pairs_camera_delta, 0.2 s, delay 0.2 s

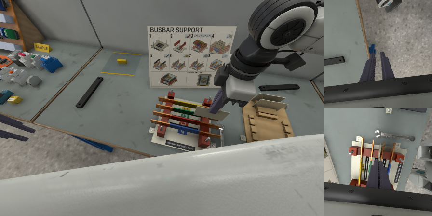R 181 3 393, 1 53 85, -25 82 -51, 2. L -420 78 343, 0 53 85, -25 82 -51, 16. Base. Camera 473, 0 -53 -85

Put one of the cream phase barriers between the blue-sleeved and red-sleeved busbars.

R: position x=-82 y=+26 z=+19 rotation rx=-0.1 ry=-0.3 rz=+0.4 grip=-2 | L: position x=+0 y=+0 z=+0 rotation rx=+0.0 ry=+0.1 rz=+0.0 | base forward=+0 left=+0 turn_left=+0.0
